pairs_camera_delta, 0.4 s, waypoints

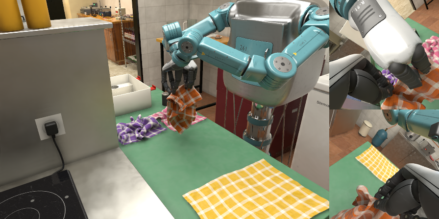R 96 -95 1003, 3 90 44, 44 38 -81, 0, tips 16 36 124, 23 49 125, 4 47 125. L 31 -76 968, 3 90 43, 66 31 -69, 0, tips 14 -42 124, 22 -47 125, 4 -51 125. Base. Camera 601, -3 -90 -44

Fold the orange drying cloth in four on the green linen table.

R: position x=+4 y=+28 z=+19 rotation rx=+0.0 ry=+0.4 rz=+0.2 thumb thumb_x=+2 thumb_y=+21 thumb_z=-8 index index_x=-4 index_y=-15 index_z=-7 middle middle_x=+1 middle_y=-6 middle_z=-3 | L: position x=+3 y=+28 z=+19 rotation rx=+0.0 ry=-1.0 rz=-0.5 thumb thumb_x=+3 thumb_y=-18 thumb_z=-7 index index_x=-3 index_y=+12 index_z=-6 middle middle_x=+1 middle_y=+5 middle_z=-2 | base forward=+0 left=+0 turn_left=+0.0
